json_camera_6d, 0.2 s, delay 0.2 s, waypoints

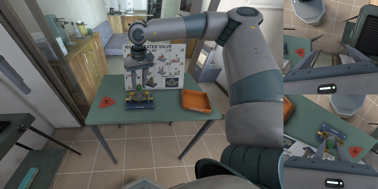R -13 -42 554, 0 73 68, -93 26 -28, 41. L -476 2 340, 0 74 68, -93 25 -28, 128. Camera 468, 0 -74 -68
{"right": {"position": [-0.013, -0.042, 0.554], "rotation": [0.378, 0.631, -0.678, -0.926, 0.257, -0.277], "gripper": 0.041}, "left": {"position": [-0.476, 0.002, 0.340], "rotation": [0.377, 0.626, -0.682, -0.926, 0.254, -0.279], "gripper": 0.128}}

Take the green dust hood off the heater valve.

{"right": {"position": [-0.017, -0.061, 0.539], "rotation": [0.378, 0.627, -0.682, -0.926, 0.254, -0.279], "gripper": 0.001}, "left": {"position": [-0.477, 0.002, 0.341], "rotation": [0.377, 0.627, -0.682, -0.926, 0.253, -0.280], "gripper": 0.128}}
